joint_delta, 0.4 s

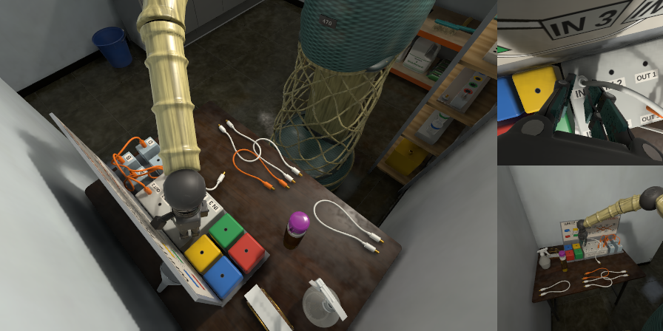R joints 105 2 44 67 113 58 -90, 920 51 110, 17 -12 -98, -57 -82 1, 27. Torso joints 661. Base. Camera 951 336 801, -36 -35 -86, -65 76 -4

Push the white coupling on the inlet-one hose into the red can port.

R508497500521496496520500 B500500500
